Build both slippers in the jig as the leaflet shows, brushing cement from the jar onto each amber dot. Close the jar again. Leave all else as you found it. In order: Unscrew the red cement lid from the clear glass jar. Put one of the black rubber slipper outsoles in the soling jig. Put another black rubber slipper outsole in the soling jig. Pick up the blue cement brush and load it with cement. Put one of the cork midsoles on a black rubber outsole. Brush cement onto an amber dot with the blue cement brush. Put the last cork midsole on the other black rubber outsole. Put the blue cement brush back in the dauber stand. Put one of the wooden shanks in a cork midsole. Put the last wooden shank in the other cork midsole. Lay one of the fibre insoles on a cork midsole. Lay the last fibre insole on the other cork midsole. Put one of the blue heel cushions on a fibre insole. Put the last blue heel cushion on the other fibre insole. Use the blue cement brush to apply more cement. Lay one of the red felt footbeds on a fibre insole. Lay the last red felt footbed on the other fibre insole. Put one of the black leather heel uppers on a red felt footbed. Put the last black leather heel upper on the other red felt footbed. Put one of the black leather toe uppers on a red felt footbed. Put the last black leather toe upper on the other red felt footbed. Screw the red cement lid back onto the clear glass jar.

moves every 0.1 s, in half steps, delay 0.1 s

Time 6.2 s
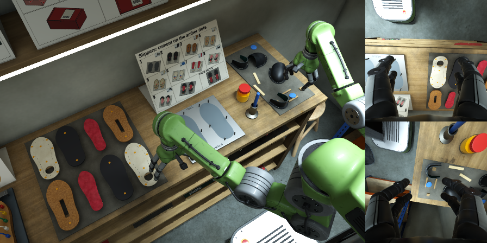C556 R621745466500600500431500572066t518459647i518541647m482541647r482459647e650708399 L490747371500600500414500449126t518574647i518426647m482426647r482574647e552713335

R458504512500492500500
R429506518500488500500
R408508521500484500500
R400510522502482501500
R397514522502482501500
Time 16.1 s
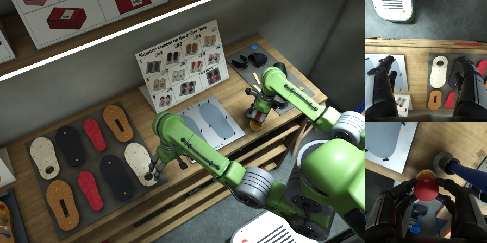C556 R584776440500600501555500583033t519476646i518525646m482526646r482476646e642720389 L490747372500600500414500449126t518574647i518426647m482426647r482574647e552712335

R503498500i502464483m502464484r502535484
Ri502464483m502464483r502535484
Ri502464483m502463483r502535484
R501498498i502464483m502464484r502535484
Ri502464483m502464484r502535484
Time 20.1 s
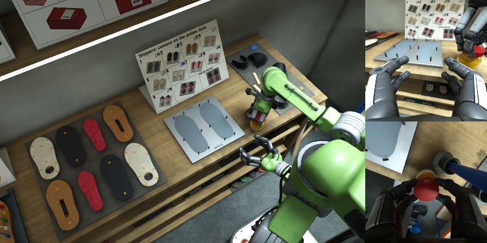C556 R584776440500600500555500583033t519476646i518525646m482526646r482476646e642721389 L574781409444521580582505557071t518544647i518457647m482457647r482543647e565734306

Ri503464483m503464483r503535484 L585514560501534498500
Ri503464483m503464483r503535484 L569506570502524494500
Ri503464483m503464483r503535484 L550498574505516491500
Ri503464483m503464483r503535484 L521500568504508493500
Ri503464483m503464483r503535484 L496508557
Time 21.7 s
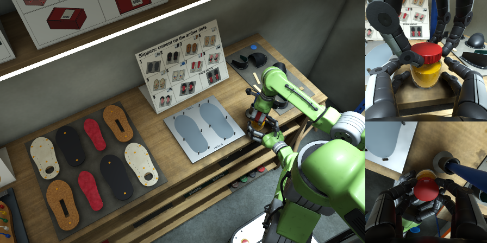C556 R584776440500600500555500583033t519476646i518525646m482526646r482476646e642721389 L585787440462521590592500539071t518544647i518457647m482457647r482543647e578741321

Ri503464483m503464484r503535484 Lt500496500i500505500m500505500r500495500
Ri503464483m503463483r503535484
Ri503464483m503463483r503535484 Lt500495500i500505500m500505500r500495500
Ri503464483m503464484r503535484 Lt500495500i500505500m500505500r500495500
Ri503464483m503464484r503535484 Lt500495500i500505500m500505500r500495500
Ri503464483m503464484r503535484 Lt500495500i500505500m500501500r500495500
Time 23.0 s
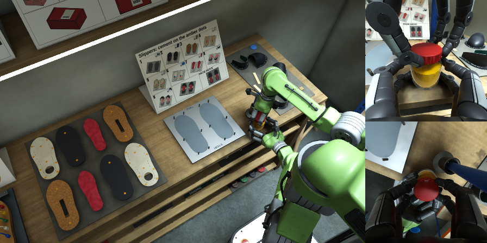C556 R584776440500600500555500583033t519476646i518525646m482526646r482476646e642721389 L585787440462521590592500539053t519534646i518465646m482464646r482534646e578741321

R500498500500464500500i503464483m503464483r503535484
R501498498500438500500t499524491i503464483m503464483r503536484
R501498498500412500500i503464482m503464483r503536483
R501498498500398500500i503463483m503465484r503537483
R501498498500394500500i503464483m503465484r503537483
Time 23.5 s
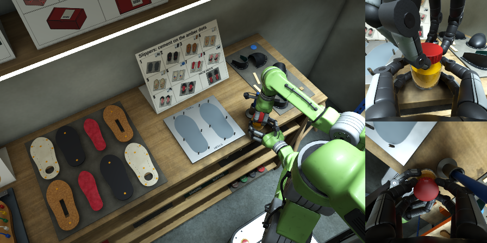C556 R584776440500600500518500598033t519476646i518525646m482525646r482475646e641722390 L584787440460521589591500541053t519534647i518466646m482465646r482535647e578741322

R501498498500394500500i503465483m503464483r503536483
R500498500500394500500i503465483m503465484r503536483
R500498500500394500500i503465483m503465484r503536483
R500498500500396500500t498525490i503465484m503465484r503536483
R501498498500398500500i503465484m503465484r503536483
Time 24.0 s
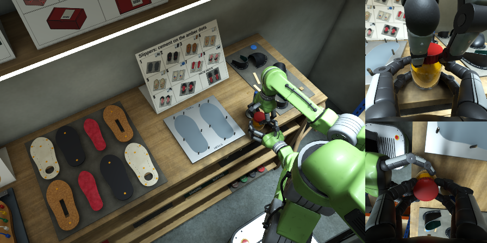C556 R584776440500600500424500565033t519476646i518524646m482525646r482475646e641726390 L585787440461521590592500540053t519535646i518466646m482465646r482535646e578741321

R501498498502398501500i503465484m503465484r503536483
R500498500500398503500i503465484m504465484r504536483
R500498500500396500500i504465484m504465484r504536483
R500498500500396500500i504465484m504465484r504536483
R500498500500398500500i504465484m504465484r504536483
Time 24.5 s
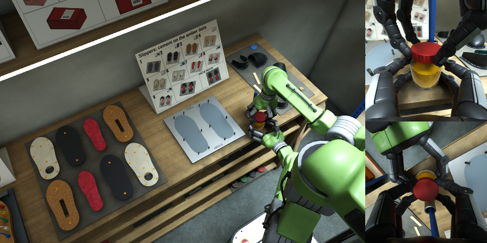C556 R584776440500600500401500486033t519476646i518524646m482525646r482475646e641729390 L585787440461521590592500539053t519535646i518466646m482464646r482535646e578741321

R500498500500398500500i504465484m504465484r504536483
R500498500500398500500i504465484m504464484r504536483
R500498500499398502500i504465484m504465484r504536483
R500498500499398502500i504465484m504464484r504536483
R500498500502398501500i504465484m504464484r504536483
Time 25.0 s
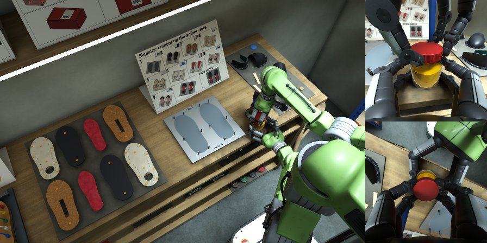C556 R584775441500600499461499408033t519476646i518525646m482525646r482475646e640733391 L585787440462521590592500539053t519535647i518466646m482465646r482535646e578741321

R498498499502396501500i504465483m504464483r504536483
R498498499500396500500i504465483m504464483r504536483
R498498499500398500500i504465483m504464483r504536483e499502502
R498498499500398500500i504465483m504464483r504536483e500496500 Le498508496
R498498499500398500500i504465483m504464483r504536483
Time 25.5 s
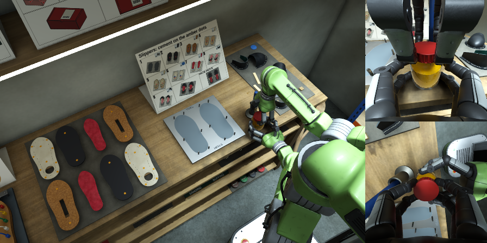C556 R584775441500600500551500414033t519476646i518525646m482525646r482475646e639735391 L585787440461521590592500539053t519534646i518465646m482464646r482535646e578741321

R500498500500402500500i504465483m504464483r504536483e500500500 Li501537487m501538487r501461486
R500498500499410502500i504465483m504464483r504536483
R498498499499426502500i504465483m504464483r504536483
R500498497500444500500i504465484m504464484r504536483
R500496497500466500500i504465484m504464484r504536483
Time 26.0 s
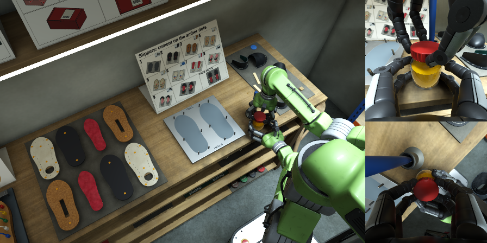C556 R584775441500600499596500471033t519476646i518525646m482525646r482475646e639735392 L585787440462521590592500539053t519534646i518465646m482464646r482535646e578741321

R500494500i504465484m504464484r504536483
R500492500i504465484m504464484r504536483
R501492498i504465484m504464483r504536483
R500494497i504465484m504464483r504536483
Ri504465484m504464483r504536483
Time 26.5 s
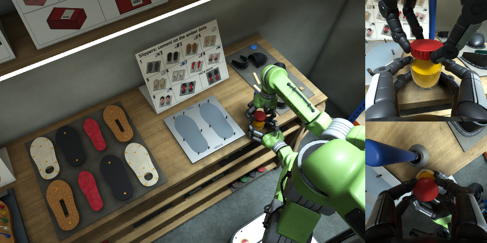C556 R584774441500600499599500486033t519476646i518525646m482525646r482475646e639735392 L585787440462521590592500539053t519534646i518465646m482464646r482535646e578741321

Ri504465484m504464483r504536483
Ri504465484m504464483r504536483
Ri504465484m504464483r504536483 Lt499476493i501534489m501535489r501465488
Ri504465484m504464483r504536483 Lt500489498i500516497m500517497r500483497
Ri504465484m504464483r504536483 Lt500501500i500500501m500500501r500500501
Ri504465484m504464483r504536483 Li500499500m500499500r500501500
Ri504465484m504464483r504536483 Lt500502500i500499500m500499500r500502500
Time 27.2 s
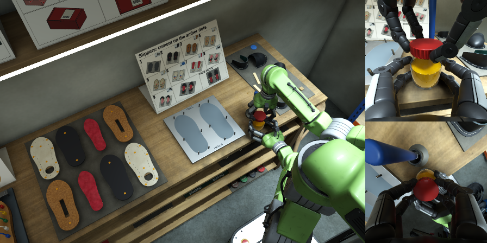C556 R584774440500600499599500485033t519476646i518525646m482525646r482475646e639735392 L585787439462521590592500539056t519536647i518463647m482463647r482536647e578741321

Ri504465484m504464483r504536483 Lt500502500i500499500m500499500r500502500
Ri504465484m504464483r504536483 Lt500503500i500498500m500497500r500503500
Ri505465484m505464483r504536483 Lt500508500i500492500m500492500r500507500
Ri505465484m505464483r505536483 Lt500507500m500493500
Ri505465484m505464483r505536483 Li500495500m500496500
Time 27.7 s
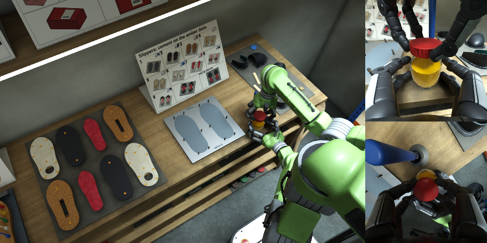C556 R584774441500600499599500485033t519476646i518524646m482525646r482475646e639735392 L585787439462521590592500539067t519542647i518458647m482457647r482541647e578741321

Ri505465484m505464483r505536483 Lt499501500
R501492498i505465484m505464483r505536483 L502496494
R501484498i505465484m505464484r505536483 L505494488
R493474502502506501500i505465484m505464484r505536483 L508492478
R482468506502516501500i505465484m505464483r505536482 L512492471
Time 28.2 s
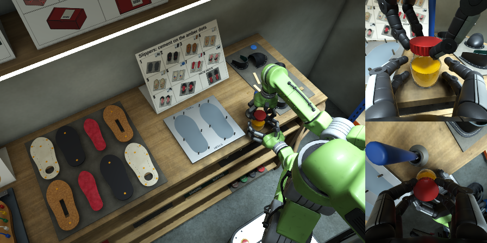C556 R584772441500600499599500485033t519476646i518524646m482525646r482475646e638733392 L585786438462521590592500539073t518545647i518455647m482455647r482544647e577741319

R463474516500532500500i505465484m505464483r505536482 L516488463
R448486527500550500500i505465484m505464483r505536482 L517486459
R445498537500562500500i505465484m505464483r505536483 L519486456
R448506542500566500500i505465484m505464483r505536483 L520484452
R457512547502564501500i505465484m505464483r505536483 L505488451501496498500
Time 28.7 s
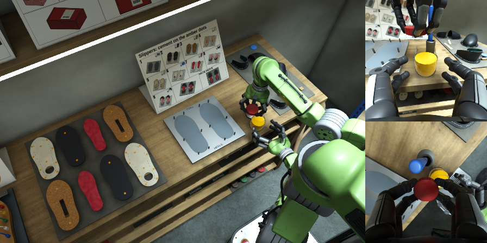C556 R574768446500600499588500453033t519476646i518525646m482525646r482475646e630727399 L589784429462521590592500539073t518545647i518455647m482455647r482544647e574739315

R467516554503564503500i505465484m505464483r505536483 L479494453501490493500
R478522560503564503500i505465484m505464483r505536483 L450492454500478487500
R485528564502566501500i505465484m505464483r505536482 L427488447500468482500
R494542566502564501500i505465484m505464483r505536482 L415482448503458479500
R499556568504560501500i505465484m505464483r505536483 L410478454504450477500
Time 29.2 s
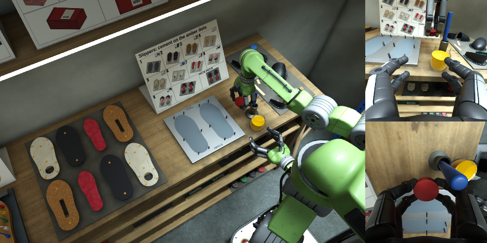C556 R565774463500600499542499409033t519476646i518525646m482525646r482475646e620720412 L578781415449526582583490554073t518545647i518455647m482455647r482544647e566735306

R504560551504542501500i505465484m505464483r505536483 L414478463505446475500
R505556528503522503500i505465484m505464483r505536483 L417480468507444477500
R506546508t498525490i505465484m505464483r505536482 L424482472508444475500
R504530501i505465484m505464483r505536482 L431482473510446477500
R503516497i505465484m505464483r505536482 L436482474510446477500
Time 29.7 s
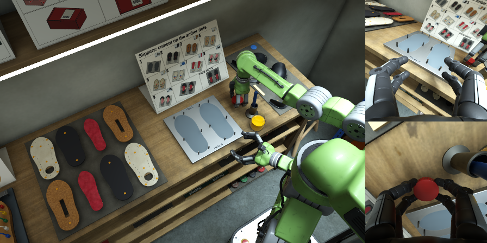C556 R565788472500600500517500402033t519476646i518525646m482525646r482475646e619721416 L556776405424537554545471584073t518545647i518455647m482455647r482544647e570734305

R501506498i505465484m505464483r505536483 L437484478511444478500
Ri505465484m505464483r505536483 L440486480511444478500
Ri505465484m505464483r505536483 L443486480512446476500
Ri505465484m505464483r505536482 L445486479514446478500
Ri505465484m505464483r505536482 L446484480514446478500
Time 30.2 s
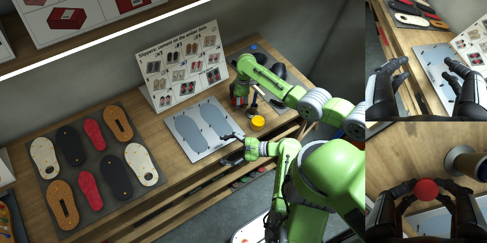C556 R565790472500600500517501402033t519476646i518524646m482525646r482475646e619721416 L539773398416551519494457590073t518545647i518455647m482455647r482544647e576733312

Ri505465484m505464483r505536483 L449484480514446478500
Ri505465484m505464483r505536483 L449484480517446477500
Ri505465484m505464483r505536483 L448484481517448477500
Ri505465484m505464483r505536482 L448482481517448477500
Ri505465484m505464483r505536482 L449480480518448479500
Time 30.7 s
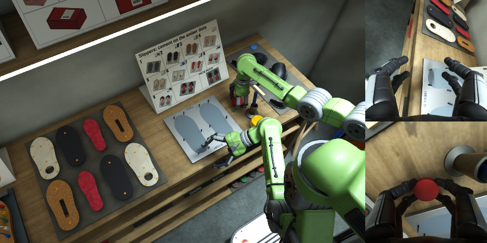C556 R565789472499600501517501402033t519476646i518524646m482525646r482475646e619721416 L527770392425566491450452572073t518545647i518455647m482455647r482544647e578732321

Ri505465484m505464483r505536482 L450480478520448477500
Ri505465484m505464483r505536483 L450476478521450479500
Ri505465484m505464483r505536483 L449474477521450479500
Ri505465484m505464483r505536482 L450474475521452479500
Ri505465484m505464483r505536482 L450472473524452478500
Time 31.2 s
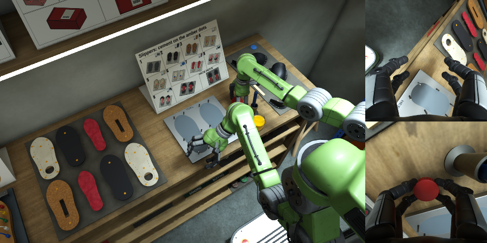C556 R565790472499600501517501402033t519476646i518524646m482525646r482475646e619721416 L513765386452584474413458526073t518545647i518455647m482455647r482544647e572728333

Ri505465484m505464483r505536482 L450470470524452478500
Ri505465484m505464483r505536483 L451468468524452478500
Ri505465484m505464483r505536483 L451464465527454478500
Ri505465484m505464483r505536482 L453462462530456478500
Ri505465484m505464483r505536482 L459462462528458479500
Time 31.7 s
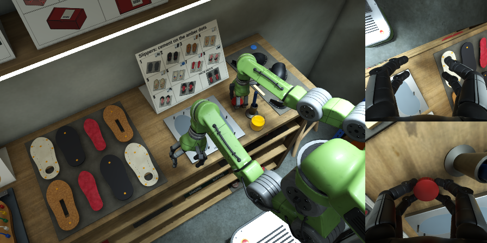C556 R565790472499600501517501402033t519476646i518524646m482525646r482475646e619721416 L500757378481596482405477478073t518545647i518455647m482455647r482544647e561721336

Ri505465484m505464483r505536482 L466466463527462481500
Ri505465484m505464483r505536483 L475470468523470483500
Ri505465484m505464483r505536483 L483476477519478487500
Ri505465484m505464483r505536482 L492484485511488494500
Ri505465484m505464483r505536482
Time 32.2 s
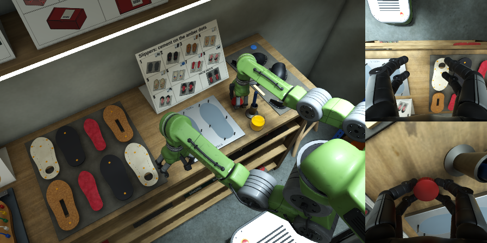C556 R565789472500600501517501402033t519476646i518524646m482525646r482475646e619721416 L493751371499600499413498451073t518545647i518455647m482455647r482544647e555716334

Ri505465484m505464483r505536482
Ri505465484m505464483r505536483 L503500500500500500500
Ri505465484m505464483r505536483
Ri506465484m505464483r505536482
R503502497500502500500i506465484m505464483r505536482
